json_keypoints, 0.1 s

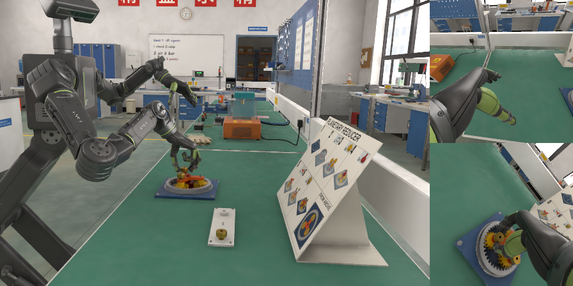R 435 -132 66, 0 0 -100, 98 19 0, 30, tips 15 24 124, 23 69 125, 6 69 125, -10 40 65, -21 39 59. L 438 273 253, 12 -53 -84, -98 -21 -1, 96, tips 15 12 123, 21 -106 124, 4 -106 125, -13 -107 122, -28 -104 102. Base. Camera 399 -1332 399, 11 97 -20, 99 -11 2
{"right": {"points": [434.7, -131.8, 185.9, 410.3, -136.8, 65.9, 459.3, -127.2, 65.9], "thumb": [14.9, 24.5, 124.1], "index": [23.4, 69.4, 125.4], "middle": [6.3, 69.4, 125.2], "ring": [-9.8, 39.7, 64.8], "little": [-21.5, 39.4, 58.9]}, "left": {"points": [423.0, 337.3, 353.8, 381.0, 260.7, 253.1, 494.3, 285.6, 253.8], "thumb": [15.0, 12.0, 123.1], "index": [21.1, -105.6, 124.2], "middle": [4.0, -106.2, 125.3], "ring": [-12.6, -106.9, 121.5], "little": [-28.1, -104.4, 102.2]}, "base": [0.0, 0.0, 0.000]}

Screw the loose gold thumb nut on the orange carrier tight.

{"right": {"points": [434.6, -133.3, 187.0, 413.3, -145.2, 66.9, 455.8, -119.6, 67.1], "thumb": [15.1, 24.6, 124.1], "index": [23.4, 68.6, 125.3], "middle": [6.3, 69.2, 125.0], "ring": [-9.8, 39.7, 65.6], "little": [-21.3, 39.5, 59.1]}, "left": {"points": [422.9, 336.5, 354.0, 381.0, 260.0, 253.2, 494.2, 285.0, 253.9]}, "base": [-0.1, 0.1, 0.000]}
